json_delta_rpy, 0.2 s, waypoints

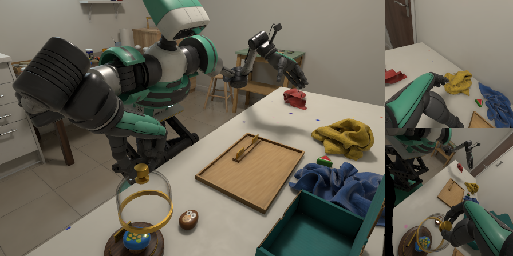R 489 -467 205, 2 1 -100, -2 100 1, 19, tips 16 31 124, 24 64 126, 6 65 125, -10 42 56, -22 42 51. L 522 255 206, 52 -57 -64, -62 -76 18, 96, tips 15 12 123, 21 -106 124, 4 -106 125, -13 -107 122, -28 -104 102. Base. Camera 781 -679 469, -55 69 -46, 78 63 0

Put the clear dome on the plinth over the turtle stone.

{"right": {"position": {"x": -4.0, "y": -19.1, "z": -1.4}, "rotation": {"roll": -1.0, "pitch": 0.5, "yaw": 3.0}, "grip": 0.04, "thumb": {"thumb_x": 0.6, "thumb_y": 17.5, "thumb_z": -4.9}, "index": {"index_x": -1.5, "index_y": -8.7, "index_z": -2.4}, "middle": {"middle_x": 0.5, "middle_y": -8.7, "middle_z": -2.8}, "ring": {"ring_x": -0.1, "ring_y": 0.2, "ring_z": -0.1}, "little": {"little_x": 0.4, "little_y": 0.0, "little_z": -0.1}}, "left": {"position": {"x": -0.2, "y": 0.4, "z": 0.1}, "rotation": {"roll": -0.1, "pitch": 0.0, "yaw": 0.0}}, "base": {"forward": -0.1, "left": 0.0, "turn_left": 0.0}}
